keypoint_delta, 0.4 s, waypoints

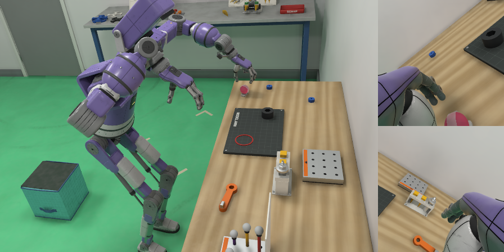R -85 619 1089, 0 100 0, 94 0 -35, 96, tips 15 -12 123, 21 106 124, 4 106 125, -13 107 122. L 187 880 1715, 0 100 0, -94 0 35, 59, tips 15 -10 124, 24 -83 126, 6 -84 125, -10 -40 66. Base. Camera 970, -6 55 83, 99 12 0

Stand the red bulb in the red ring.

R500500500 L499549500509499496492499502t500494500i500505500m500505500r500500500
